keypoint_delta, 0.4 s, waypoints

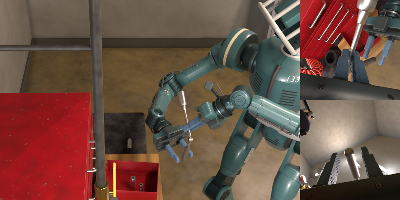R 161 1245 1179, 46 0 -89, 89 -6 46, 42. L 165 1109 1174, -72 70 4, 63 62 46, 7. Camera 1426, 2 65 76, 100 -4 0

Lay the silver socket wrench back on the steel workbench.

R503500494499500500500500500 L501499500494496497503505504
